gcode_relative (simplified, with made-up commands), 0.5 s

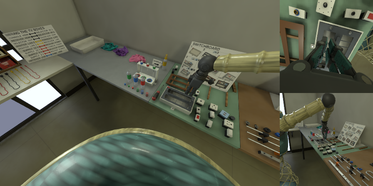R 630 -179 95, 1 -1 -100, -96 29 -1, 7. Base. Camera 123 23 602, 60 20 -77, 31 -95 0

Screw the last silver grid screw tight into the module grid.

G91 G1 X-26.8 Y118.3 Z-1.6 A0.0 B0.0 C2.2 S0.0
